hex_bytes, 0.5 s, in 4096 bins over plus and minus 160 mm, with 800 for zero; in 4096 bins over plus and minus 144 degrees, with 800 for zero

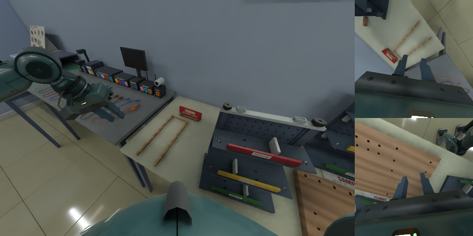R 521 425 8, 0 100 0, -100 0 -8, 33. L -214 273 311, 34 91 25, -94 35 -1, 34. Base. Head 0 42. Camera 546, 0 67 74, 100 0 0

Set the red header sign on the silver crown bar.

801802A0F800800800B2C8798B99DD800800800B13800800800800800
